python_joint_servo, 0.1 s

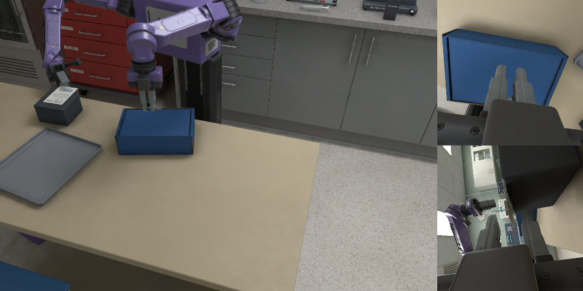R joints 124 60 22 107 74 -54 -49, 545 -187 927, 49 87 0, 0 0 -100, 30. L joints 130 28 45 60 -19 -105 81, 626 285 1040, 6 3 -100, 50 -87 0, 12. Torso joints 661. Base. Camera 1384 953 1716, -67 -37 -64, -49 87 0
right.servo_j([2.165, 1.050, 0.387, 1.876, 1.295, -0.936, -0.850])
right.gripper.move(0.030)
left.servo_j([2.269, 0.480, 0.780, 1.054, -0.324, -1.827, 1.418])
left.gripper.move(0.012)
torso.move(0.661)
base.move(0.000, 0.000, 0.000)

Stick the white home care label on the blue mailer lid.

right.servo_j([2.166, 1.052, 0.385, 1.878, 1.293, -0.935, -0.851])
right.gripper.move(0.000)
